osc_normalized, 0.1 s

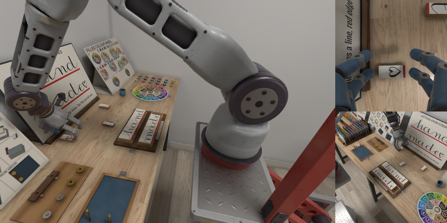R 852 -55 51, 1 -48 -88, -100 -1 0, 62, tips 18 -39 147, 18 39 147, -18 40 146, -18 -39 146. Base. Camera 399 419 521, 10 -84 -54, -98 -18 9

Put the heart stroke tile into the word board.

[-0.007, 0.002, -0.060, 0.000, 0.000, 0.000, 0.03, 0.000, 0.007, 0.000, 0.000, -0.007, 0.000, 0.000, 0.000, 0.000, 0.000, 0.007, 0.000, 0.000, 0.000, 0.000]
